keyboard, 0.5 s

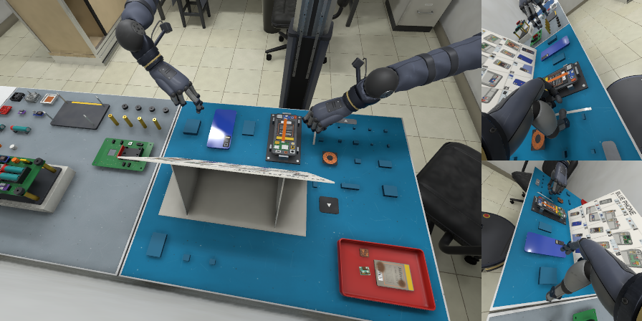R -203 536 525, 1 100 0, 84 -1 -54, 94, tips 15 -8 124, 24 101 126, 6 102 125, -10 40 66, -21 39 60. L 216 611 468, -1 100 7, 100 1 5, 5, tips 17 -32 106, 18 -61 108, 6 -44 74, -10 -40 66, -22 -39 60. Base. Camera 649, -5 87 49, 100 5 0

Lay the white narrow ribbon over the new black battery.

L> d1 f21 e1
